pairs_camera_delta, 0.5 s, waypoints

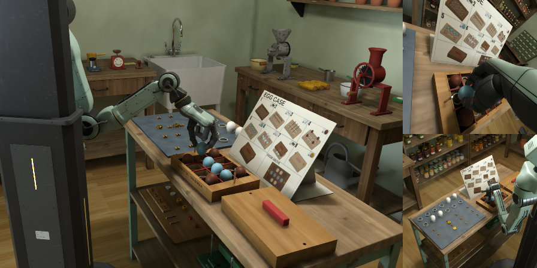R 0 36 1461, -4 93 37, 96 13 -23, 29, tips 19 33 148, 31 82 150, 7 80 149, -14 51 67. Base. Camera 674, 4 -93 -37

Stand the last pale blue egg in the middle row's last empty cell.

position x=+0 y=+11 z=+4 rotation rx=-0.1 ry=+0.1 rz=-0.2 grip=-15 thumb thumb_x=+1 thumb_y=+13 thumb_z=-3 index index_x=-1 index_y=-7 index_z=-2 middle middle_x=+0 middle_y=-6 middle_z=-2 ring ring_x=+0 ring_y=+0 ring_z=+0 | base forward=-1 left=+0 turn_left=+0.0
